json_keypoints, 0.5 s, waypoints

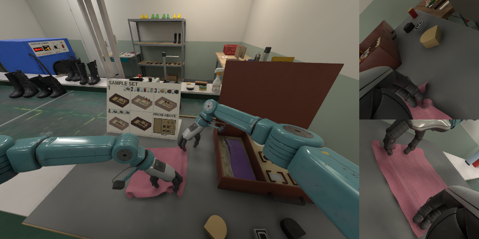R 556 -50 18, 0 0 -100, -34 94 0, 40, tips 15 19 124, 21 74 125, 4 74 125. L 369 52 18, 0 0 -100, 5 100 0, 51, tips 15 -13 124, 21 -79 125, 4 -80 125. Base. Head 0 37. Camera 161 0 490, 80 0 -60, 0 -100 0
{"right": {"points": [556.1, -50.3, 138.2, 566.0, -78.2, 18.2, 546.0, -22.2, 18.3], "thumb": [14.7, 19.5, 124.3], "index": [21.0, 73.9, 125.2], "middle": [3.9, 74.1, 125.3]}, "left": {"points": [369.6, 52.1, 137.9, 371.2, 87.8, 18.0, 367.4, 16.9, 17.8], "thumb": [15.1, -13.4, 124.5], "index": [21.2, -79.4, 125.2], "middle": [4.1, -79.6, 125.3]}, "base": [0.0, 0.0, 0.000], "head": [0.002, 0.649]}

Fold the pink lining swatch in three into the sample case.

{"right": {"points": [568.9, -81.8, 137.6, 576.9, -110.9, 17.5, 560.7, -52.4, 17.6], "thumb": [14.9, 19.1, 124.3], "index": [21.0, 75.0, 125.2], "middle": [3.9, 75.1, 125.3]}, "left": {"points": [369.7, 51.8, 137.5, 371.3, 87.7, 17.6, 367.6, 16.9, 17.3], "thumb": [15.2, -13.7, 124.5], "index": [21.0, -79.6, 124.6], "middle": [4.1, -79.4, 125.3]}, "head": [0.003, 0.648]}
